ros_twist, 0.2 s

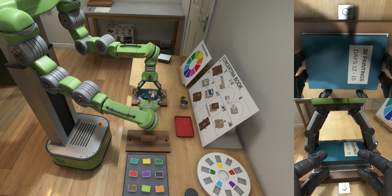R 611 -92 859, -10 92 -37, 99 11 0, 50, tips 18 -33 147, 18 33 146, -18 33 146, -18 -33 146. L 598 -26 839, 3 -21 -98, 99 14 0, 125, tips 18 72 146, 18 -69 147, -18 -69 147, -18 72 146. Base. Camera 706 -813 1539, -11 73 -68, 98 17 3

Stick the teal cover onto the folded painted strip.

right_twist: {linear: {x: -0.001, y: -0.003, z: 0.009}, angular: {x: 0.00, y: 0.00, z: 0.00}}
right_gripper: {position: 0.050}
right_thumb: {thumb_x: 0.000, thumb_y: 0.000, thumb_z: 0.000}
right_index: {index_x: 0.000, index_y: 0.000, index_z: 0.000}
right_middle: {middle_x: 0.000, middle_y: 0.000, middle_z: 0.000}
right_ring: {ring_x: 0.000, ring_y: 0.000, ring_z: 0.000}
left_twist: {linear: {x: -0.002, y: -0.005, z: -0.012}, angular: {x: 0.41, y: 0.07, z: 0.00}}
left_gripper: {position: 0.110}
left_thumb: {thumb_x: 0.000, thumb_y: 0.000, thumb_z: 0.000}
left_index: {index_x: 0.000, index_y: 0.000, index_z: 0.000}
left_middle: {middle_x: 0.000, middle_y: 0.000, middle_z: 0.000}
left_ring: {ring_x: 0.000, ring_y: 0.000, ring_z: 0.000}
cmd_vel: {linear: {x: 0.000, y: 0.000}, angular: {z: 0.00}}
